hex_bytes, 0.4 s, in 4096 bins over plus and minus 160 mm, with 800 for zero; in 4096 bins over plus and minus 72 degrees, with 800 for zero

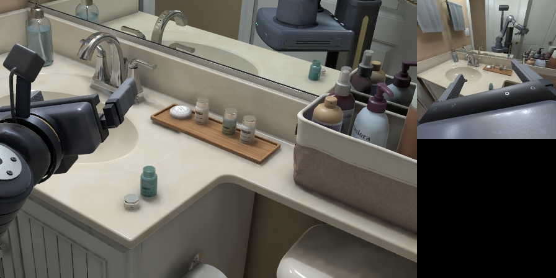R -130 284 576, 17 7 98, 95 -27 -14, 110. Camera 578, 4 50 87, 100 -7 0

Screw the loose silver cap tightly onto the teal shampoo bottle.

79D7D685F8427C083A24F
